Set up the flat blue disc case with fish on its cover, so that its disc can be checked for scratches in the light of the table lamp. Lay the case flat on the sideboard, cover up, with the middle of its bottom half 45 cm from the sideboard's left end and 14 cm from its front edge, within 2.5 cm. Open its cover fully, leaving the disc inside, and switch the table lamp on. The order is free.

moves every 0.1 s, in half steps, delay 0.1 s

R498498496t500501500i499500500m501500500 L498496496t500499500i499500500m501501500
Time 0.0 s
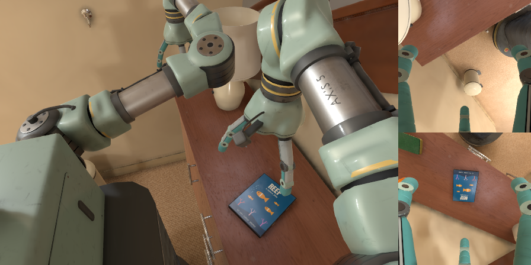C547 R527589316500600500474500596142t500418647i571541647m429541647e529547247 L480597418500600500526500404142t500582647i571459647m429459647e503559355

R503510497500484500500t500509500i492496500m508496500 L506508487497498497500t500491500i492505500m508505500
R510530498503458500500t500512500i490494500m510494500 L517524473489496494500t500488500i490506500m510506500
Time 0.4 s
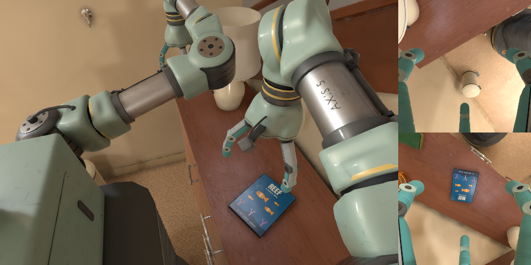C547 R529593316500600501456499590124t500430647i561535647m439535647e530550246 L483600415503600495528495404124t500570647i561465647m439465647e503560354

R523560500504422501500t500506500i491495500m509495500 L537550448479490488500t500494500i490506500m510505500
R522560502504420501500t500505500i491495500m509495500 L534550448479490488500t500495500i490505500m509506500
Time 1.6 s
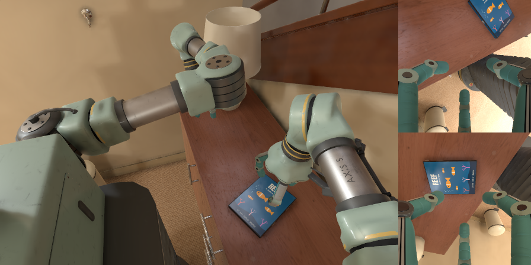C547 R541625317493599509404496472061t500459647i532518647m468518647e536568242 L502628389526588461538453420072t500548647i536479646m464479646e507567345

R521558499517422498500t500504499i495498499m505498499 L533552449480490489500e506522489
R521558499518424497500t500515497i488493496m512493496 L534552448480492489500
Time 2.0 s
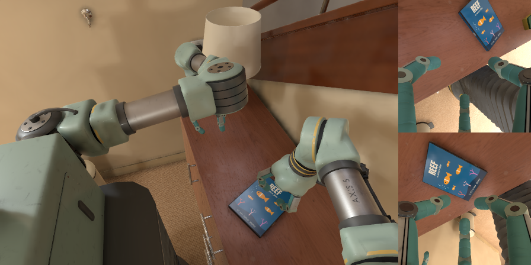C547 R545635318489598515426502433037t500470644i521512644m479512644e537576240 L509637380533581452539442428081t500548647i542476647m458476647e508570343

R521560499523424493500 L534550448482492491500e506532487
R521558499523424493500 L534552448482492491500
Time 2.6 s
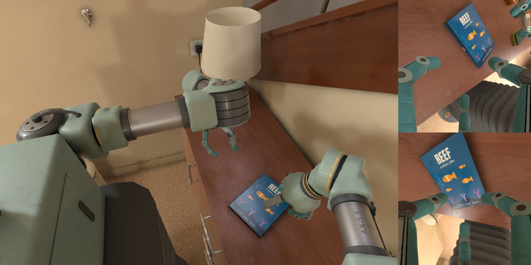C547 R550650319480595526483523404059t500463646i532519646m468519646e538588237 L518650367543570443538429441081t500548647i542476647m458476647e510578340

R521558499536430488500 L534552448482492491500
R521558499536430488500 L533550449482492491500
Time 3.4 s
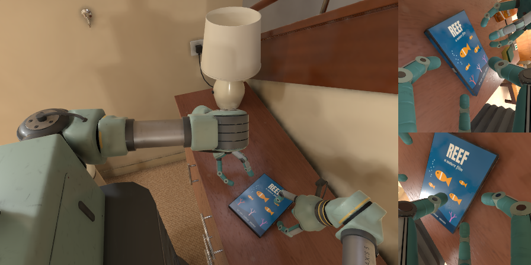C547 R557669319466585540552552433059t500463646i532519646m468519646e535604241 L530667352554554435535416459081t500548647i542476647m458476647e510593335

hold
hold
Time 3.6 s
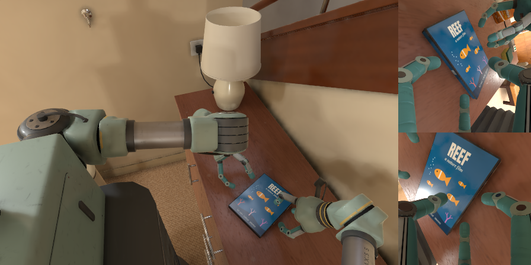C547 R558669319465585541555553436059t500463646i532519646m468519646e534604241 L530667351555553435534415460081t500548647i542476647m458476647e510593335

L498496499
hold
hold
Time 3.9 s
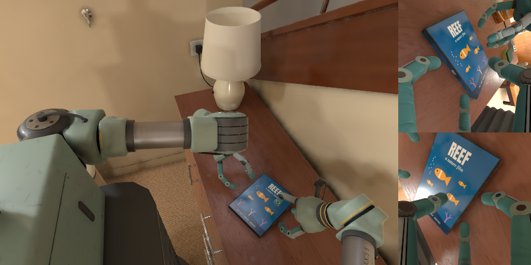C547 R558669319465585541555553436059t500463646i532519646m468519646e534604242 L530667351555553435534415460081t500548647i542476647m458476647e510593335

R494496498
R493494497 L497494497
hold
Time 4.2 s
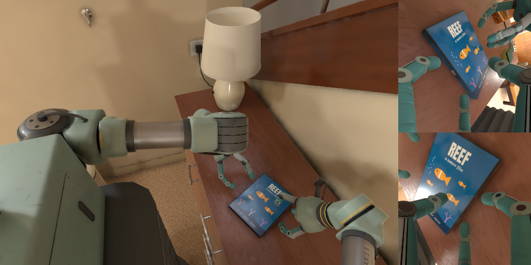C547 R557669320465585541555553436059t500463646i532519646m468519646e534604241 L530667351555553435534415460081t500548647i542476647m458476647e510593335

hold
hold
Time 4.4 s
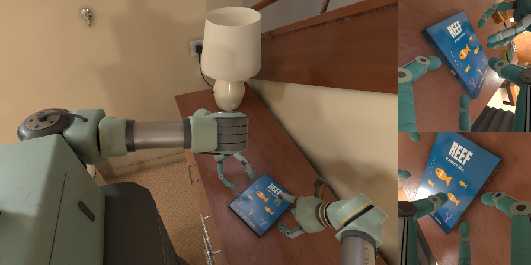C547 R557669319465585541555553436059t500463646i532519646m468519646e534604241 L530667351555553435534415460081t500548647i542476647m458476647e510593335

hold
L498498499
R497502495 L498502496
R495506493 L498504493
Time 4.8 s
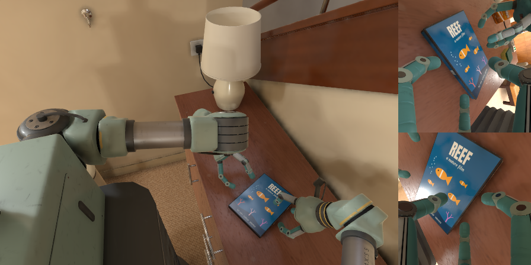C547 R557669319465585541555553436059t500463646i532519646m468519646e534604241 L530667351555553435534415460081t500548647i542476647m458476647e510593335

R493510492 L496506492
R495510493 L498508490
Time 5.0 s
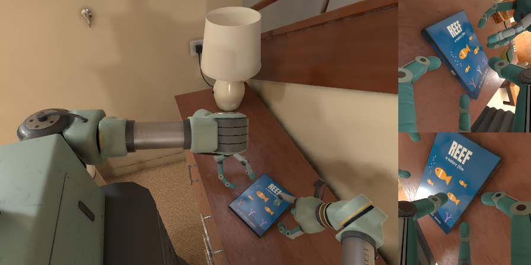C547 R557670319465585541555553436059t500463646i532519646m468519646e534605240 L530667350555553435534415460081t500548647i542476647m458476647e510593334

R494510495 L498510493
R495510496 L499510494
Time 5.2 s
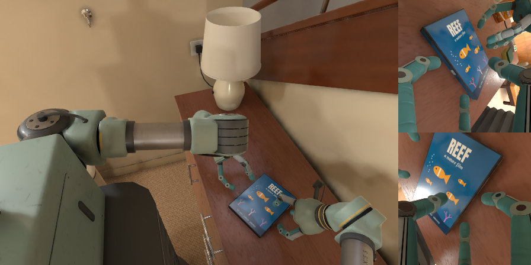C547 R557671319465585541555553436059t500463646i532519646m468519646e534606240 L530668350555553435534415460081t500548647i542476647m458476647e510594334

R494510498 L498508496
R497510497 L498508496
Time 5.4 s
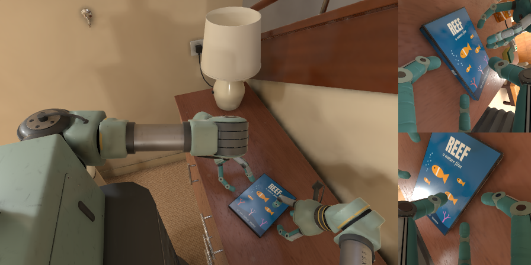C547 R557672318465585541555553436059t500463646i532519646m468519646e534606240 L530670349555553435534415460081t500548647i542476647m458476647e510596333

R496510499 L498508496
R496508499 L498508499
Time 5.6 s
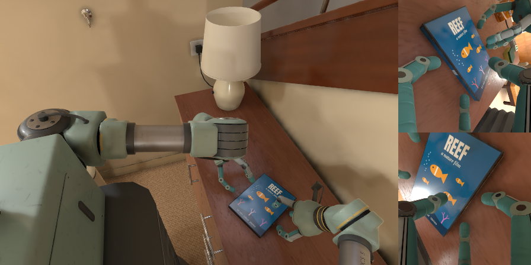C547 R557673318465585541555553436059t500463646i532519646m468519646e534607241 L530670349555553435534415460081t500548647i542476647m458476647e510596333

R496508499 L498504499
R497506497
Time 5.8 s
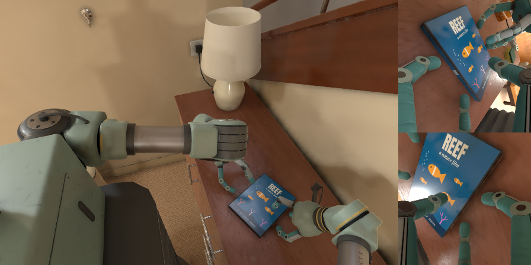C547 R557674319465585541555553436059t500463646i532519646m468519646e533607241 L530671349555553435534415460081t500548647i542476647m458476647e509597333

R497506497
R496496499
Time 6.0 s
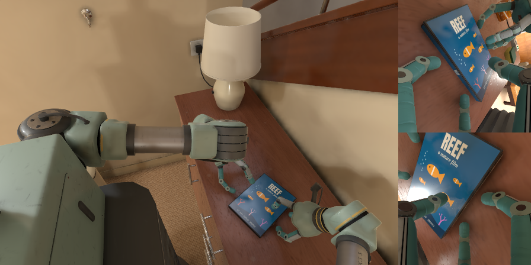C547 R557675319465585541555553436058t500463646i532518646m468518646e533608241 L530672349555553435534415460081t500548647i542476647m458476647e509597333

hold
R496494499i501502501m500502501
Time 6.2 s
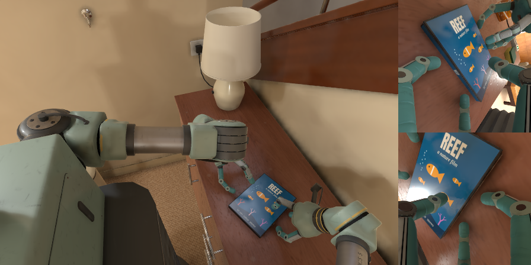C547 R557675318466585541555553436058t500463646i532518646m468518646e533608241 L530672349555553435534415460081t500548647i542476647m458476647e509598333

R497496497
hold
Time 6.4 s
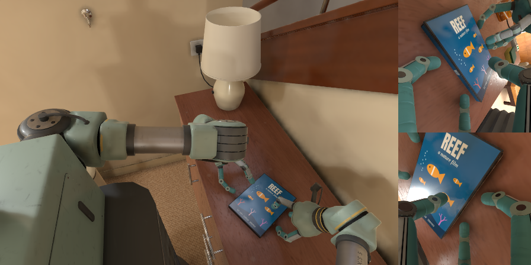C547 R557675319465585541555553436059t500463646i533519647m468518647e533607241 L530672349555553435534415460081t500548647i542476647m458476647e509598333

hold
R492496504506500502500i500501500 L505496491
R488496508511500506500m499502500 L510498485
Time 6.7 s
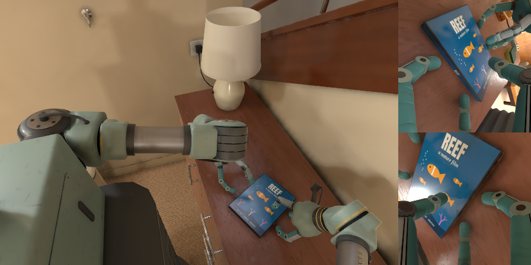C547 R557674319465584541555554436059t500463646i533519647m468519647e533608241 L531672349555553435534415460081t500548647i542476647m458476647e509597333

R486494512514500508500 L513498480
R485496509512502507500 L510498485500502500500
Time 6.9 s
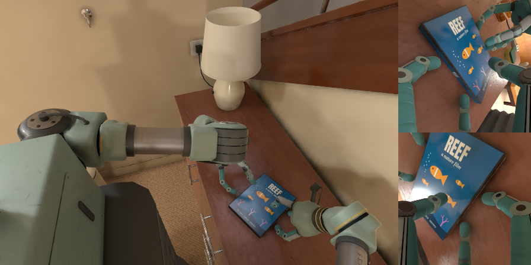C547 R556674320463582544553558438060t500463646i533519647m468519647e533609241 L532672347555553435534415460081t500548647i542476647m458476647e510598330

R480496499514510508500 L505496491500510500500
R473498489517520511500i500499500m499500500 L500496500500520500500
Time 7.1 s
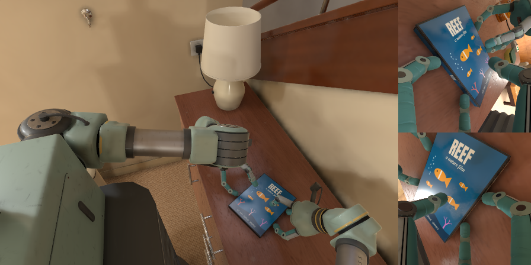C547 R555674321462580548551561439060t500463646i533520647m468520647e533610239 L533672346554553434534415459081t500548647i542475647m458476647e510598330

R468498479521526512500m499500500 L497496503500526500500
R466498478521528512500 L499496504500528500500
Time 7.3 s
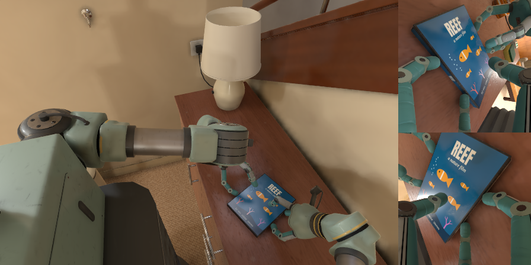C547 R552674319463575555545566439060t500463646i533520647m468520646e533614231 L532672347549553430531415457082t500548647i543475647m458475647e509598332

R463498478524528512500m498500500 L499498502500530500500i499501500
R462498480524528512500 L500498503500530500500m500501500
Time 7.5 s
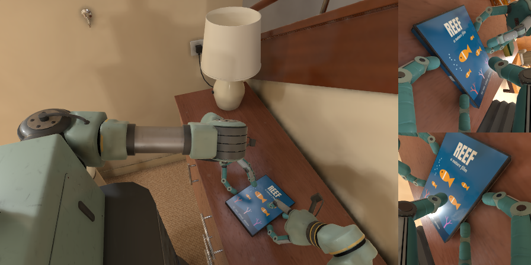C547 R550674318466571562538571440060t500463646i533520647m468520646e532618223 L532672347543553427527415455082t500548647i543475647m458475647e509597334

R462498480524530512500i500498499m498499500 L499498502501530498500
R463498483524528509500m498499501 L499498502501530498500
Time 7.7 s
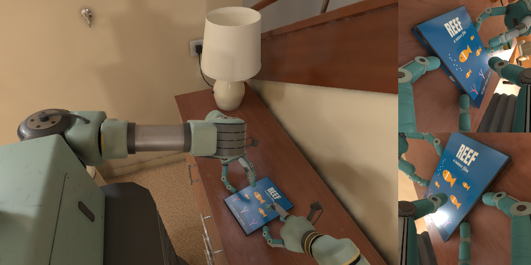C547 R547674316469565570530576442060t500463646i533520647m468519646e530623215 L532672347536553423523415452082t500548647i542475646m457475647e509597337

R463498483525528507500i499497499 L500496500498530499500i500502500
R464498484523526506500m498499501 L500496500498528499500
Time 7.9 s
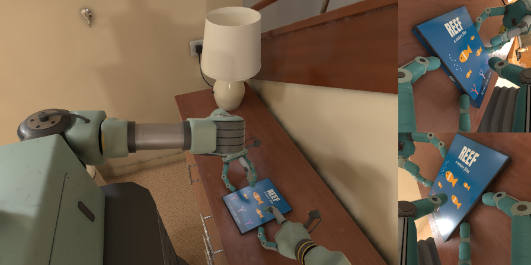C547 R544674315474559576524580445060t500463646i533520646m467519646e527627208 L532672348529553420518415450082t500548647i542475646m457475647e509597339

R472498487517520504500i500497500 L500494500498518499500
L500494497500510500500
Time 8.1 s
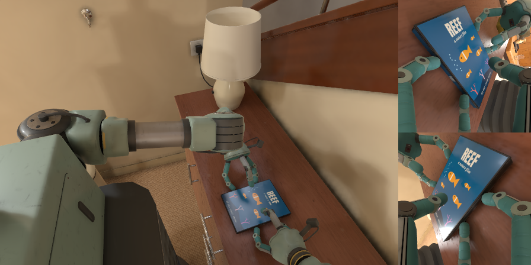C547 R542674314479554581518584449059t500463646i532519646m467518647e524631203 L532671348523553418514415449082t500548647i542475646m458475647e508597341

R491498505 L501494493m501502500
R494498513 L501496486
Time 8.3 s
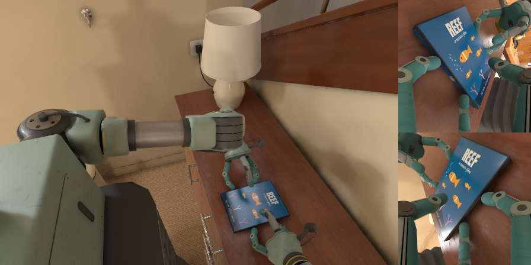C547 R541674313480553582517585450060t500463646i533519646m467519647e523632202 L532671348522553418514415449082t500548647i542476646m457474647e508597341

R492498522501500498500 L503498480
R489498527i500498501 L507498472m501504500
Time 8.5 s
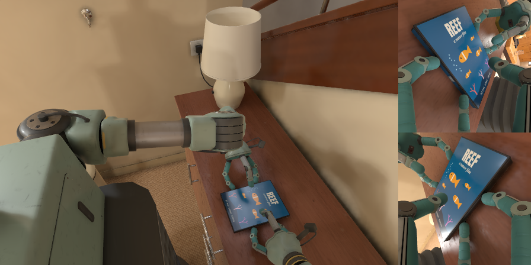C547 R541673314480554582517584449060t500463646i532520646m466519646e523631202 L532671347522554418514416448083t500548647i543473646m458472646e509597340

R486498530503502497500m500499501 L508500468i499504501
R485498534504502495500i501496501 L509502466i498507501m501507500
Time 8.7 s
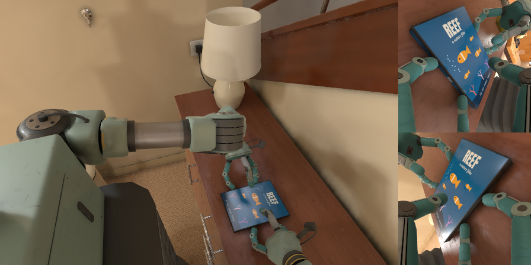C547 R541673314481554582517584448062t500463646i532522646m466521646e524631203 L532671347521555419514416447086t500548647i543470646m458470646e509597339

R482498535506498492500i501494501m501497502 L508504465
R484500536508494486500m501495502 L509506463i497509501m502509501
